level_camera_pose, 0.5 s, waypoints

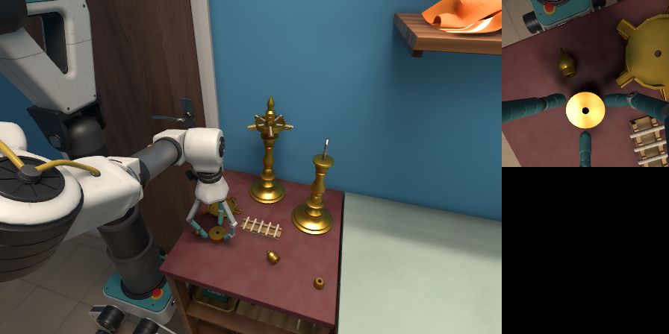R -101 601 493, 0 100 0, 93 0 38, 53, tips 0 -35 199, 28 16 199, -28 16 199. Camera 638, 0 60 80, 100 1 0
R475650373500600500593500538053t500500500i500500500m500500500

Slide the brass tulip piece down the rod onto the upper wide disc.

R475653373500600500593500538056t500502501i500500501m500501501
